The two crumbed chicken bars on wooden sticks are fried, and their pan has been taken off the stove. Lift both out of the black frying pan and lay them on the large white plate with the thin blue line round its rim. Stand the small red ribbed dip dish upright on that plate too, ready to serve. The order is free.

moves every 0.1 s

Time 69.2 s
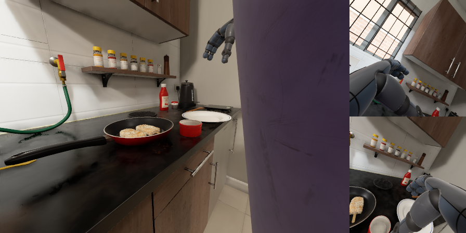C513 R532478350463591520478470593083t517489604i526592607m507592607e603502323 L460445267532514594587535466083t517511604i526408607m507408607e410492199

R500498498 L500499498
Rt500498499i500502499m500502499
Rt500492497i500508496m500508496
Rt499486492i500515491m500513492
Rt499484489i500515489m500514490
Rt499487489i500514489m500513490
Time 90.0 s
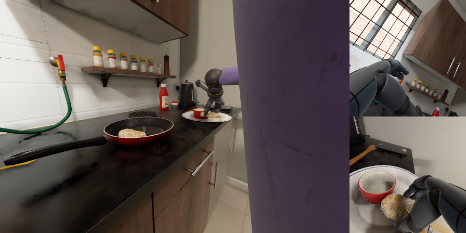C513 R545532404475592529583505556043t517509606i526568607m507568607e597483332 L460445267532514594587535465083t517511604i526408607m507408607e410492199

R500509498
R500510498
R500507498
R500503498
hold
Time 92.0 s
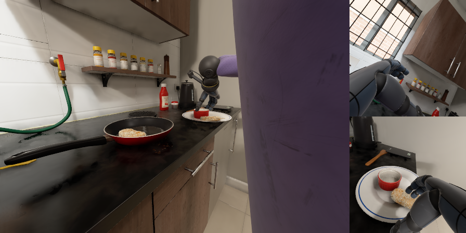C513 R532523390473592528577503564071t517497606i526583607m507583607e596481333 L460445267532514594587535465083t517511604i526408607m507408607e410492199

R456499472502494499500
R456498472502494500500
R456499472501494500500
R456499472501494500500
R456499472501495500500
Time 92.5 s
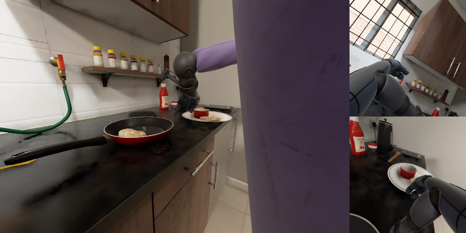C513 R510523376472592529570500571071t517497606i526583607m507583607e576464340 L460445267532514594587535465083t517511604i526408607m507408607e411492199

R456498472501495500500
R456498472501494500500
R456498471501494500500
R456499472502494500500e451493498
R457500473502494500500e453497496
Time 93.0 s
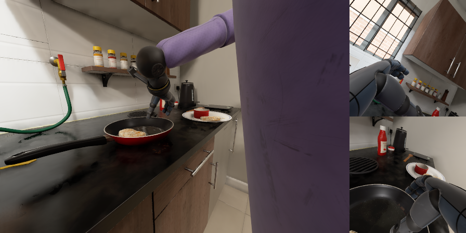C513 R484523361469591528562496579071t517497606i526583607m507583607e550456341 L461444267532514594587535465083t517511604i526408607m507408607e411492199

R458504476501495500500
R462509480501495500500
R472513489
R484514497
R494508500
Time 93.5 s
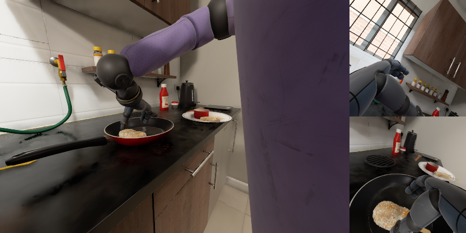C513 R467529353468591528556495582071t517497606i526583607m507583607e531458338 L460445267532514594587535465083t517511604i526408607m507408607e411492199

hold
R501498499
hold
hold
hold
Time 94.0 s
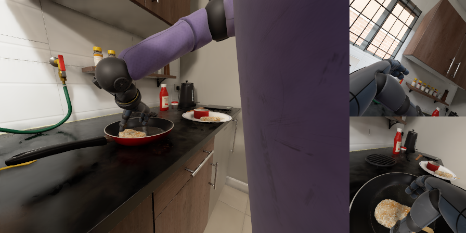C513 R466530353468591528556495583071t517497606i526583607m507583607e530458338 L461445267532514594587535465083t517511604i526408607m507408607e411492199

hold
R501499500
hold
hold
hold
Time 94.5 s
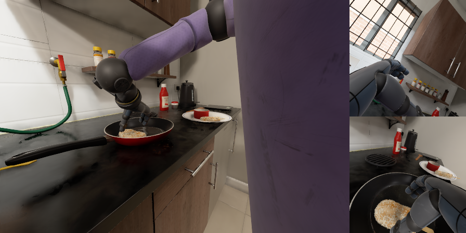C513 R466530353468590528556495583071t517497606i526583607m507583607e530458338 L460445267532514594587535465083t517511604i526408607m507408607e411492199

hold
R497507501500498499500
R494515503500497500500
R494515503500498500500
R496511501
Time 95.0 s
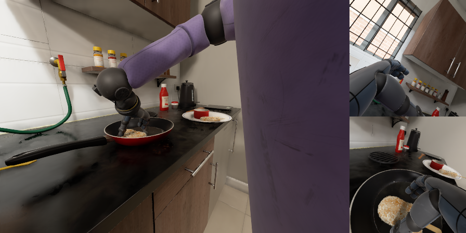C513 R465535354467591527554495584071t517497606i526583607m507583607e528461338 L460445267532514594587535465083t517511604i526408607m507408607e411492199

R498509500
R499508500
R500504500
hold
hold
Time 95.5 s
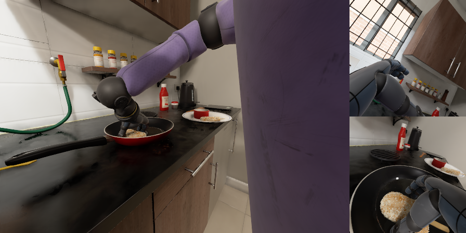C513 R463539355467591526554495584071t517497606i526583607m507583607e526463338 L461445267532514594587535465083t517511604i526408607m507408607e411492199

hold
Ri500499500m500499500
Rt500510500i500488500m500488500
hold
R500498499501499500500t500509500i500489500m500489500
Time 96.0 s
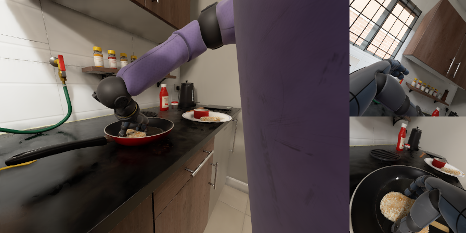C513 R463539355467591526554495584056t517504606i526575607m507575607e526463338 L461445267532514594587535465083t517511604i526408607m507408607e411492199

Rt500507499
R501499499500499500500t499500500m500499500
Rt500505500i500495499m500497499
Rt500509499i500491498m500495499
R500498499
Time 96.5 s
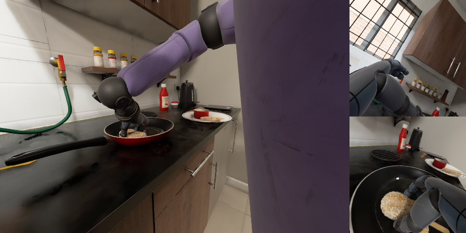C513 R463539355467591526553494585045t517508606i526569606m507569606e526463338 L461445267532514594587535465083t517511604i526408607m507408607e411492199

Rt500509499i500492499m500495500
Rm500496500
Rt500504500
Rt500503500i500496500
Rt500502500
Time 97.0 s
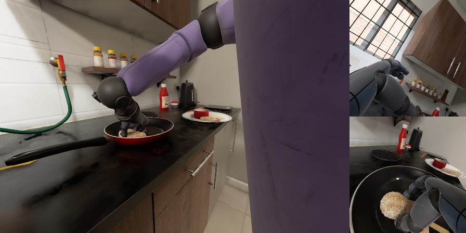C513 R463539355467591526553494585039t517511606i526565606m507565606e526463338 L461445267532514594587535465083t517511604i526408607m507408607e411492199

R501493499i500497500
R501484499t500502500
R502472500500501500500i500498500
R503461501500502500500t500502500
R514462507501504499500m500499500
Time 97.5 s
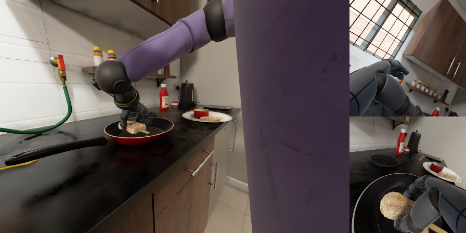C513 R464529355467591527554495584041t517509606i526565606m507565606e530457338 L461445267532514594587535465083t517511604i526408607m507408607e411492199

R530473517501505498500
R542485525500505498500
R545493527500505499500e542505509
R546497527501505499500t500502500
R546498527501505498500i500499500
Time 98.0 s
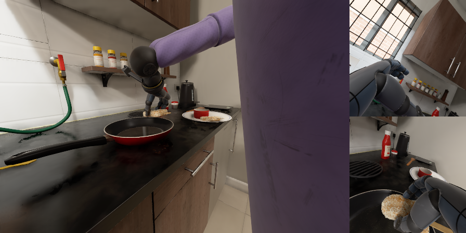C513 R485521368472591530561493579041t517509606i526565607m507565607e551456341 L460445267532514594587535465083t517511604i526408607m507408607e411492199

R546498527501505498500
R546498526501505499500
R546498526501506499500
R546498526501506498500
R546497527501505498500
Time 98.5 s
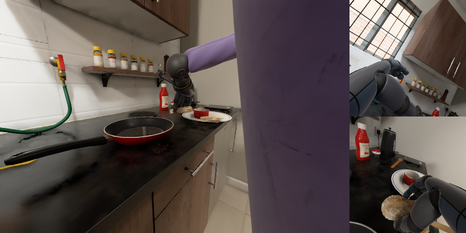C513 R510521383478592533568490572042t517508606i526566607m507566607e574462341 L461445267532514594587535465083t517511604i526408607m507408607e411492199

R546497527501505498500
R546497526501505498500
R546498526501505498500
R546498526501505498500
R547497526501506499500
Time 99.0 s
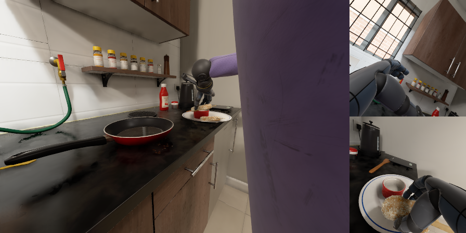C513 R534521398484592536574488566042t517508606i526566607m507566607e592476335 L460445267532514594587535465083t517511604i526408607m507408607e410492199

R546497525501506499500
R546498525501505498500e513518491
R542505524501505498500e509510493
R538514521501505498500e505505496
R526519514501504499500
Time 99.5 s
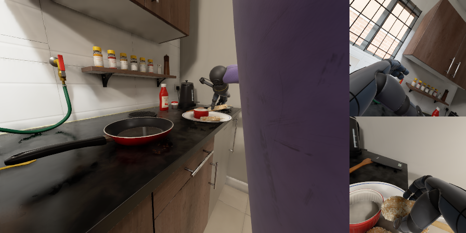C513 R558525413489592538580485558042t517508606i526566607m507566607e599487330 L460445267532514594587535465083t517511604i526408607m507408607e410492199

R513520505501503499500
R504514500
R501505498501501500500
R500499498
hold
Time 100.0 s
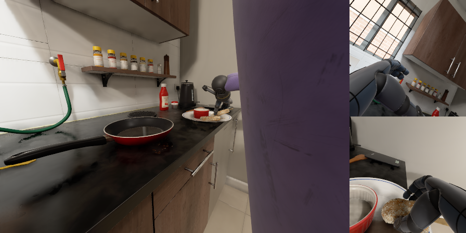C513 R561532414491592539582484555042t517508606i526566607m507566607e599486330 L460445267532514594587535465083t517511604i526408607m507408607e410492199

hold
hold
hold
R499497498
hold
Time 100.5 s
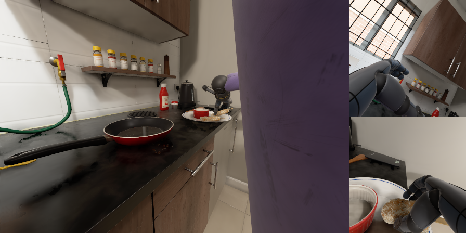C513 R561532414491592539582484555042t517508606i526566607m507566607e599486330 L460445267532514594587535465083t517511604i526408607m507408607e410492199

R499497498
hold
hold
hold
R501503498
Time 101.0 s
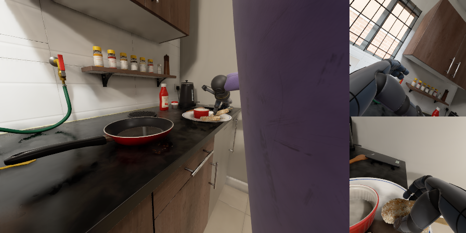C513 R560532414491592539582484555042t517508606i526566607m507566607e599486330 L460445267532514594587535465083t517511604i526408607m507408607e410492199

R501509498
R501510498
R500507498
R500503498
hold
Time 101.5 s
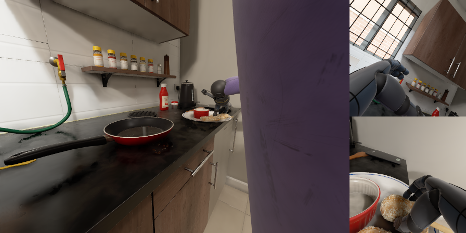C513 R560536414491592539582484555042t517508606i526566607m507566607e598485331 L460445267532514594587535465083t517511604i526408607m507408607e410492199

hold
hold
hold
R501498498
hold
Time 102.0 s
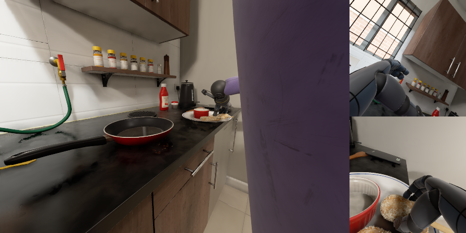C513 R560537414491592539582484555042t517508606i526566607m507566607e598485331 L460445267532514594587535465083t517511604i526408607m507408607e410492199

hold
hold
R501498499500499500500t499500500i500502500m500502500
Rt500496500i500509500m500509500
R501496498t500494500i500513500m500513500
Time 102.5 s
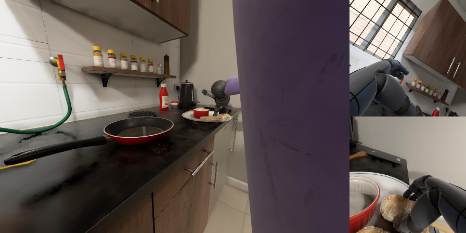C513 R560537414491592539581484556044t517507606i526567607m507567607e598486331 L460445267532514594587535465083t517511604i526408607m507408607e410492199

R501490495t500494500m500512500
R502483491m500506500
R503474487
R505467483
R509464478
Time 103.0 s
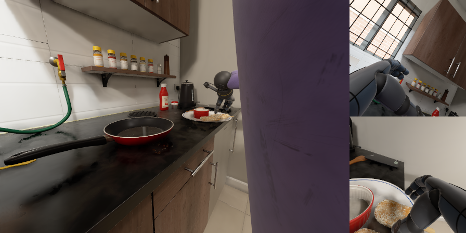C513 R562526409491592539581485556062t517501606i526579607m507579607e603492327 L460445267532514594587535465083t517511604i526408607m507408607e410492199

R513464475e511513487
R515468475500501500500
R515472477
R512478481
R508484486
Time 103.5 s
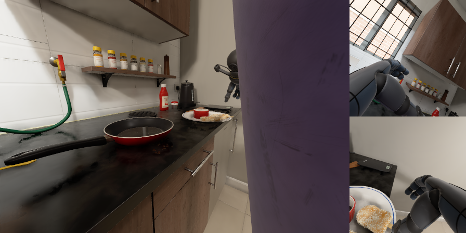C513 R569512398491592539582484555063t517501606i526579607m507579607e608500319 L460445267532514594587535465083t517511604i526408607m507408607e410492199

R504492492
hold
R501498499
hold
R500498499
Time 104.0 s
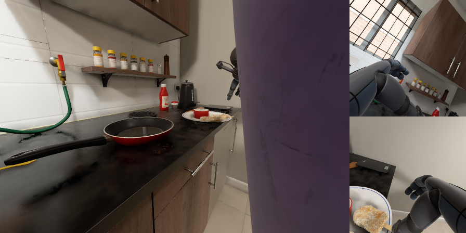C513 R570509396491592539582484555063t517501606i526579607m507579607e609501318 L460445267532514594587535465083t517511604i526408607m507408607e410492199

hold
hold
hold
hold
hold
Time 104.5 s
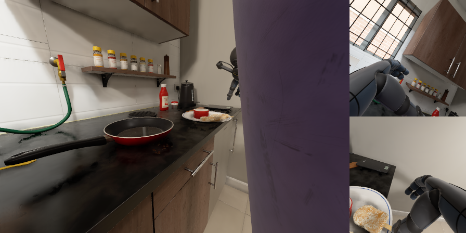C513 R570509396491592539582484555063t517501606i526579607m507579607e608500319 L460445267532514594587535465083t517511604i526408607m507408607e410492199

hold
hold
hold
hold
hold
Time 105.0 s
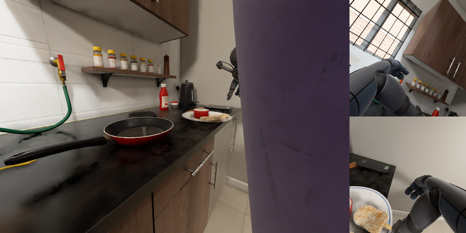C513 R570509396491592539582484555063t517501606i526579607m507579607e608500319 L460445267532514594587535465083t517511604i526408607m507408607e410492199

hold
hold
hold
hold
hold
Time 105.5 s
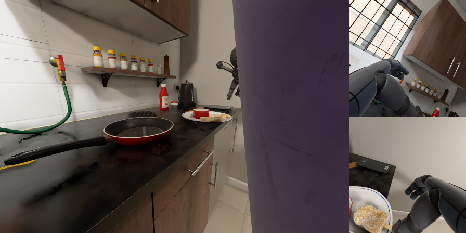C513 R570509396491592539582484555063t517501606i526579607m507579607e608500319 L460445267532514594587535465083t517511604i526408607m507408607e410492199

done
